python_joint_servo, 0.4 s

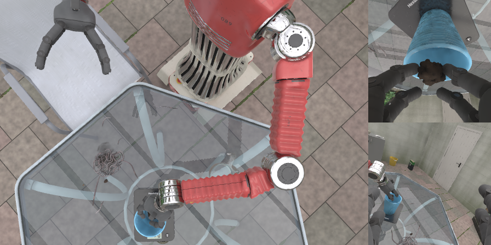R joints 61 31 -20 131 57 -70 88, 518 -70 542, 68 72 -11, 69 -59 42, 126, tips 18 -74 147, 18 74 147, -18 74 147, -18 -74 147. L joints 81 49 -78 85 54 -66 -38, 712 353 193, 58 11 -81, -19 98 -1, 29, tips 18 24 147, 18 -21 146, -18 -18 145, -18 18 145. Torso joints 394. Camera 445 248 1164, -5 -6 -100, -74 67 -1
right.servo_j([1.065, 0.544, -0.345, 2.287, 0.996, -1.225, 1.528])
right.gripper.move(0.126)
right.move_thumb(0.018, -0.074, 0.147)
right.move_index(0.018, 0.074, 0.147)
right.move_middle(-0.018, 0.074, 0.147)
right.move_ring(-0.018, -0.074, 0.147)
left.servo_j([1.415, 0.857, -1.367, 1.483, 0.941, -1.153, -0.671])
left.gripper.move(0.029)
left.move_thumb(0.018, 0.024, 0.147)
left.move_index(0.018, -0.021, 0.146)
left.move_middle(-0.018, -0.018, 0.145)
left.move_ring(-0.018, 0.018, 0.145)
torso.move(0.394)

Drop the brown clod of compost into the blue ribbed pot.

right.servo_j([1.063, 0.544, -0.345, 2.288, 0.996, -1.224, 1.528])
left.servo_j([1.385, 0.795, -1.376, 1.297, 0.955, -1.042, -0.776])
left.gripper.move(0.013)
left.move_thumb(0.018, 0.018, 0.145)
left.move_index(0.020, -0.014, 0.144)
left.move_middle(-0.018, -0.016, 0.145)
left.move_ring(-0.018, 0.015, 0.145)
